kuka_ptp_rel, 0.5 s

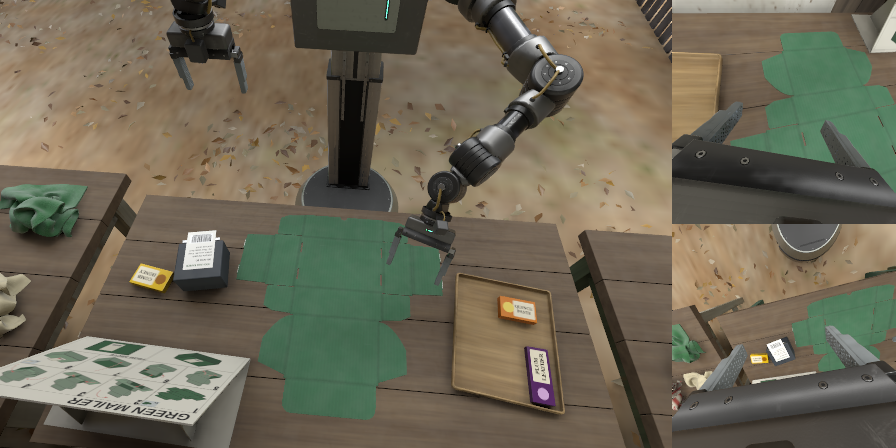R joints 137 38 -118 115 -78 33 161, 461 -288 1223, 0 0 -100, 0 100 0, 110. L joints 78 31 -102 81 -28 -25 -75, 724 186 937, 65 -24 -72, -37 -93 -3, 110. Torso joints 815. Base. Camera 1091 24 1690, -54 -4 -84, -9 100 1

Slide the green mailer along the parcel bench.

R: PTP_REL {A1 0.05, A2 -0.18, A3 0.01, A4 -0.24, A5 -0.08, A6 0.17, A7 -0.11}
L: PTP_REL {A1 -1.49, A2 0.17, A3 -0.29, A4 -2.68, A5 1.15, A6 -1.42, A7 3.49}
SET_torso({t1 -1.1})
